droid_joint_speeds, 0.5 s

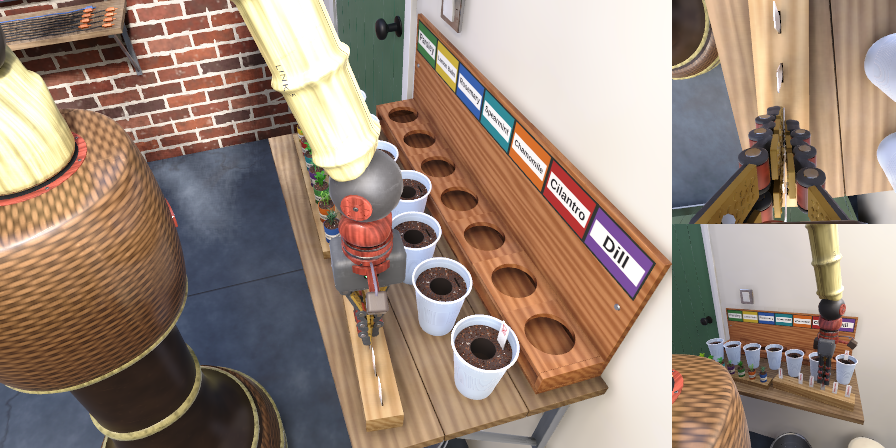R joints 47 30 38 92 0 21 -115, 387 -384 92, 0 0 -100, 93 -38 0, 0. Torso joints 419. Base. Camera 168 -741 722, 32 64 -70, 86 -50 -6

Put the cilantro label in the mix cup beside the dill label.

[-0.04, -0.24, -0.11, 0.10, 0.00, 0.24, 0.02, 1.00, 0.000, 0.000, 0.000, 0.000]
